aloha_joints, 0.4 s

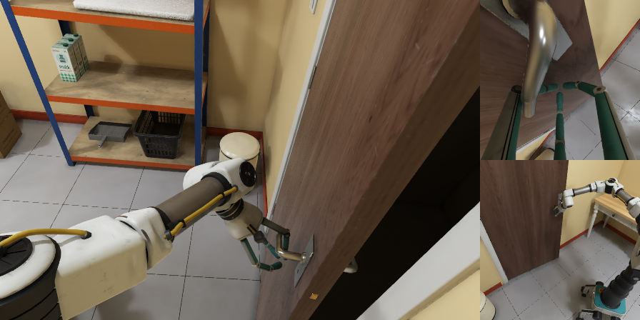R joints 107 53 -120 80 -120 61 70, 729 -481 897, 48 -44 -76, -69 34 -64, 13, tips 0 -10 199, 12 7 200, -12 7 200. Torso joints 324. Base. Camera 392 -700 1570, 44 57 -69, 84 -53 10
[1.873, 0.926, -2.089, 1.388, -2.102, 1.070, 1.215, 0.07, 0.000, -0.010, 0.199, 0.012, 0.007, 0.200, -0.012, 0.007, 0.200, 0.324, 0.000, 0.000, 0.000]

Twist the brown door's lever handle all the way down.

[1.902, 0.997, -2.035, 1.711, -2.211, 1.133, 1.617, 0.08, 0.000, -0.012, 0.199, 0.012, 0.007, 0.200, -0.012, 0.007, 0.199, 0.326, 0.000, 0.000, 0.000]
